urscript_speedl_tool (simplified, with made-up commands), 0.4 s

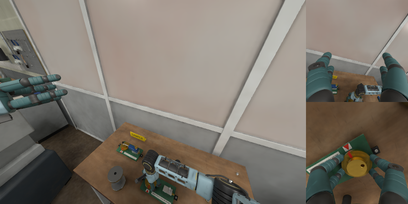R -11 706 286, 0 100 1, -57 -1 82, 56, tips 19 -36 130, 19 36 131, -19 36 131, -19 -36 131. L -279 116 268, 62 7 78, 73 -41 -55, 112, tips 19 66 131, 19 -66 131, -19 -66 131, -19 66 131. Base. Camera 736, 0 50 86, 100 0 0

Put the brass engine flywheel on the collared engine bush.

right: speedl(in_tool([-0.001, -0.001, 0.000, 0.00, 0.00, 0.00]), a=5)
right: rq_move(109)
right: set_thumb([0.002, -0.098, 0.025])
right: set_index([-0.008, 0.140, 0.062])
right: set_middle([-0.008, 0.140, 0.060])
right: set_ring([-0.008, -0.141, 0.058])
left: speedl(in_tool([0.000, 0.001, 0.000, 0.00, 0.00, 0.00]), a=5)
left: rq_move(0)
left: set_thumb([0.000, 0.000, 0.000])
left: set_index([0.000, 0.000, 0.000])
left: set_middle([0.000, 0.000, 0.000])
left: set_ring([0.000, 0.000, 0.000])
set_base([0.000, 0.000, 0.000])
